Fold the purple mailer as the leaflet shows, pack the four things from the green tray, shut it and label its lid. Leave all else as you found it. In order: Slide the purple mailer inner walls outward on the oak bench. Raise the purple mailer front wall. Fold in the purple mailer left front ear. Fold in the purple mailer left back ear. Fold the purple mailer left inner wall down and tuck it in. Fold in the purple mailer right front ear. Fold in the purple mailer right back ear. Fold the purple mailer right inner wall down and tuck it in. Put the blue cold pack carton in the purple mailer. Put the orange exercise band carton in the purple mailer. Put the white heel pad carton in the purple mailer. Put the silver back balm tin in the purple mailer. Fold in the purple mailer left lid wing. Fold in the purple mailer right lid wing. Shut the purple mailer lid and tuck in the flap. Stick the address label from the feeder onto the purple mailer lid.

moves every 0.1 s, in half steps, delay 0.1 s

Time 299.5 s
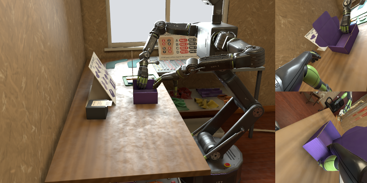C521 R510665708479598498511500401005t515547623i521567625m504567624r488566621l473568609e546571784 L540633602477597513584526453096t515513623i521395624m504394625r487393621l472396602e643579568

R501492502t500498500i500503500m500503500r500503500l500503500
R503488501t500496500i500504500m500504500r500505500l500505500
R503474501t500482500i500509500m500509500r500508500l500508500
R503456501t500481501i500506500m500506501r500504500l500503500
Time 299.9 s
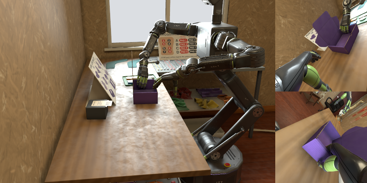C521 R510664708479598498511500401011t515544623i521570625m504570624r488569621l473571609e546570784 L540633602477597513584526453096t515513623i521395624m504394625r487393621l472396602e643579568

R503444501t500485501i500501500m500501501r500498501l500499500
R504438505i500495500m500495501
R505430515t500497500i500494500
R508428531
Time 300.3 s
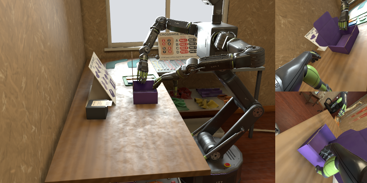C521 R511653708479598498511500401033t515526624i521574625m504573625r488571622l473573609e548562785 L540633602477597513584526453096t515513623i521395624m504394625r487393621l472396602e643579568

R519444559
R527464584r500501500e549498585
R532476599e561526602
R534482605e571540603
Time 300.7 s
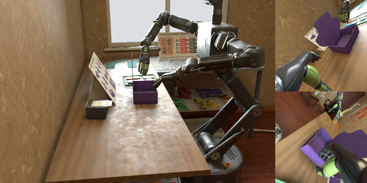C521 R514641719479598498511500401031t515524624i521570625m504570625r488570622l473573609e556555798 L540633602477597513584526453096t515513623i521395624m504394625r487393621l472396602e643579568

R536486604e580548596
R534488596
R520492561
R507494521
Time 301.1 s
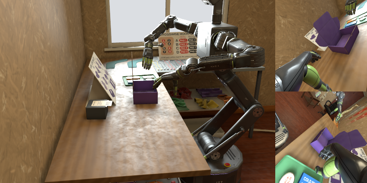C521 R521638741479598498511500401031t515524624i521570625m504570625r488571622l473573609e572564818 L540632603477597512584526453096t515513623i521395624m504394625r487393621l472396602e643579568

hold
hold
hold
hold
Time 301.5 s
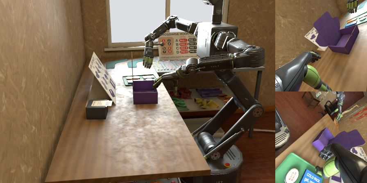C521 R521637743479598498511500401031t515524624i521570625m504570625r488571622l473573609e574564820 L540633602477597513584526453096t515513623i521395624m504394625r487393621l472396602e642579568

Rt500499500i500501500
Rt500493502i500508502m500504501r500497498
Rt500481502i501517502m501515502r500482489l502489497
Rt500471500i502528500m501527501r501471470l504475485
Rt500472497i502526497m502529499r502475453l506468464
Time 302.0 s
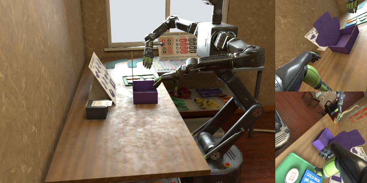C521 R521637743479598498511500401047t515516626i522579627m504576626r488564618l474569609e574564820 L540632603477597512584526453096t515513623i521395624m504394625r487393621l472396602e642579568

Ri501517497m502520498r501490459l504480456
Rr500498481l501493472
Rr501500496l500500490
Rm500501500r501500498l501500498
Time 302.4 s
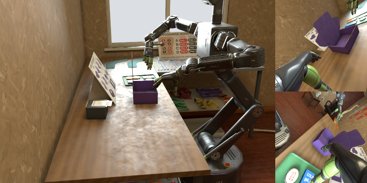C521 R521637743479598498511500401096t515489623i524606624m506605625r489540569l479538564e574564820 L540632603477597512584526453096t515513623i521395624m504394625r487393621l472396602e642579568

Rr501500498l501500498
Rr500500498
Rl500500499
Rl500500499
Rr500501499
Rl500501499
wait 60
R499496496496500501500
R494492489493498504500
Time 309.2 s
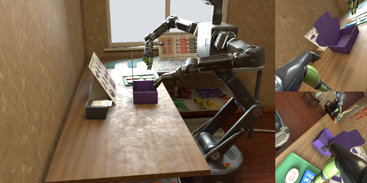C521 R521637743479598498511500401096t515488623i523606624m507606625r490540566l479539560e574564820 L540632603477597512584526453096t515513623i521395624m504394625r487393621l472396602e642579568

R488486483490496508500
R481480475485496511500e494498496
R475476468482498516500
R470470466479498519500
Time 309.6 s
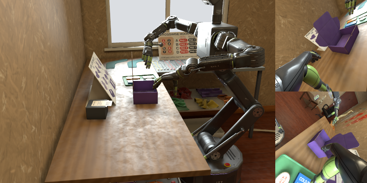C521 R518634738473596488513492401096t515488623i523606624m507606625r490540566l479539560e573565819 L540632603477597512584526453096t515513623i521395624m504394625r487393621l472396602e642579568

R465464463476500523500e492506494
R457460464475502527500e492504494
R448454464476504529500e489510493
R441450469476508531500e490516495
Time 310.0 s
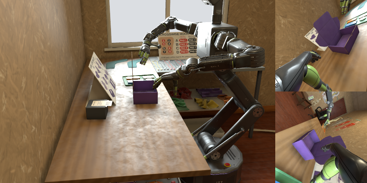C521 R508626729457586473516477404096t515488623i523606624m507606625r490540566l479539560e572566818 L540632603477597512584526453096t515513623i521395624m504394625r487393621l472396602e642579568

R433448476478514535500e489512493
R430448485480520536500e489514493
R426452499485526537500e489520493
R422454513490530535500e489516491
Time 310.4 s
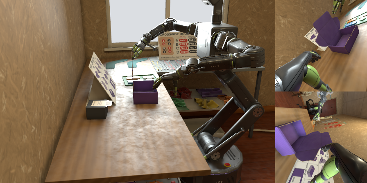C521 R492615724434568467511466407096t515488623i523606624m507606625r490540566l479539560e569568816 L540632603477597512584526453096t515513623i521395624m504394625r487393621l472396602e642579568

R422466525497534530500
R426476537504538524500e489520491
R433490547510540518500e489524491
R443506557518540509500e489526491
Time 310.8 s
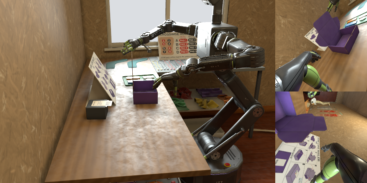C521 R474609731416553487493466406096t515488623i523606624m507606625r490540566l479539560e566572814 L540633603477597512584526453096t515513623i521395624m504394625r487393621l472396602e642579568

R453522562523538501500e486524490
R466538564529536493500e490528489
R481550563532530481500e490530489
R496560560533524472500e490524489
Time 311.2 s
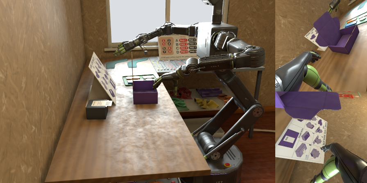C521 R465615745418554520467485407096t515488623i523606624m507606625r490540566l479539560e564577812 L540632603477597512584526453096t515513623i521395624m504394625r487393621l472396602e643579568

R512570555534516462500e489526487
R526568546529508455500e489522487
R537568536522500451500e492522488
R545566527515494449500e491528486
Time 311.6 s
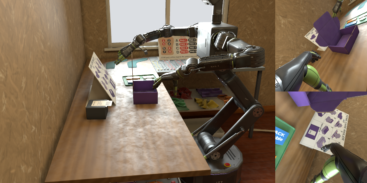C521 R469631756439568541459518411096t515488623i523606624m506606625r490540566l479539560e562582809 L540632603477597512584526453096t515513623i521395624m504394625r487393621l472396602e643579568

R547556516506490448500e491526484
R550546505498486448500e491522484
R551534496491484453500e491522484
R549524490486482456500e493522485
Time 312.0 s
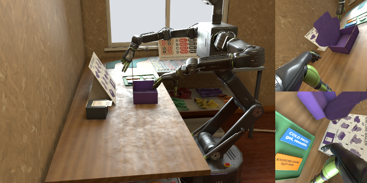C521 R480643759465585539477533408096t515488623i523606624m506606625r490540566l479539560e561588807 L540633603477597512584526453096t515513623i521395624m504394625r487393621l472396602e643579568

R546514487481482462500
R539508485476482466500
R534500482474484473500
R530496482475484476500
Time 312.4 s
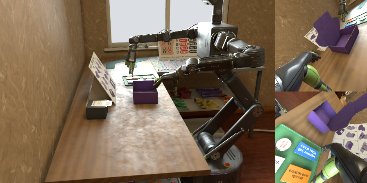C521 R490647755486596522498522403096t515488623i523606624m507606625r490540566l479539560e559591804 L540632603477597512584526453096t515513623i521395624m504394625r487393621l472396602e643579568

R527494485477486480500
R521492487480488485500
R518492490484492489500
R513492494487494492500
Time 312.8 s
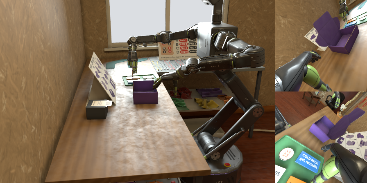C521 R495645751497600506510506401096t515488623i523606624m507606625r490540566l479539560e559594803 L540632603477597512584526453096t515513623i521395624m504394625r487393621l472396602e643579568

R510494497491496497500
R504496499496498499500
hold
hold
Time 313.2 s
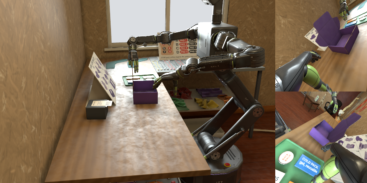C521 R497645750500600500513500401096t515488623i523606624m506606625r490540566l479539560e559595802 L540632603477597512584526453096t515513623i521395624m504394625r487393621l472396602e643579568

hold
R503548501t500509501i500492501m500488500
R503592501
R503574501t500508501i500494501m500496500
R501524502500500500500t500502501i500499500m500500499
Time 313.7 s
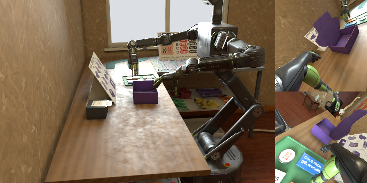C521 R497655750500600500513500401087t515495624i523599625m506597625r490540566l479539560e559599800 L540632603477597513584526453096t515513623i521395624m504394625r487393621l472396602e643579568

Rt500509501i500496501m500496500r500500499l500500499
Rt500502500i500497500m500497500r499500500
Rt500511501i500495501m500495501r500500499l500500499
Rt500498499i500501499m500501500r500500501l500500501
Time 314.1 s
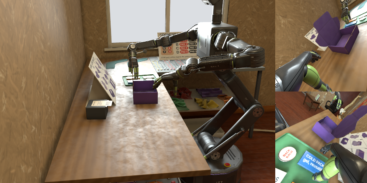C521 R497658750500600500513500401077t515502625i523595626m506594625r490540566l479539559e559601800 L540632603477597512584526453096t515513623i521395624m504394625r487393621l472396602e643579568

Rt500496499i500501499
R501510502t500494499
R503524501
R504536501l500500499
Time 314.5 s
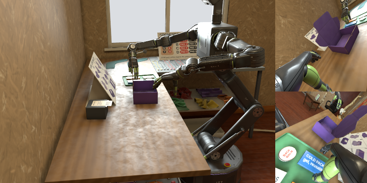C521 R497659750500600500513500401079t515500624i523595625m506594625r490540566l478539560e559601799 L540632603477597512584526453096t515513623i521395624m504394625r487393621l472396602e643579568

R504538501
R503526501
hold
hold
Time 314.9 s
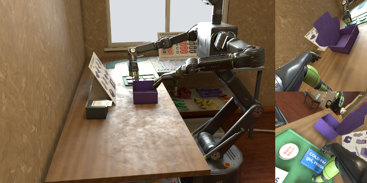C521 R497666750500600500513500401080t515499624i523595625m506595625r490540566l478539559e559604798 L540632603477597512584526453096t515513623i521395624m504394625r487393621l472396602e643579568

hold
R503502501
R503506501
R503510501
R501510502
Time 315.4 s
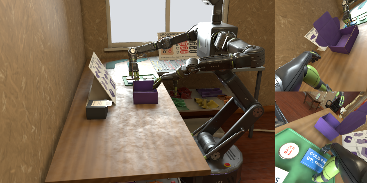C521 R497667750500600500513500401080t515499624i523595625m506595625r490540566l478539559e559605798 L540632603477597513584526453096t515513623i521395624m504394625r487393621l472396602e643579568

R500510500
R502508499
R503508501
R501498502
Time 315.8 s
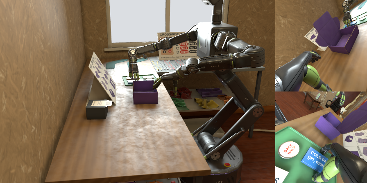C521 R497669750500600500513500401080t515499624i523595625m507594625r490540566l478539559e559606797 L540632603477597512584526453096t515513623i521395624m504394625r487393621l472396602e643579568

hold
hold
R503498501
hold
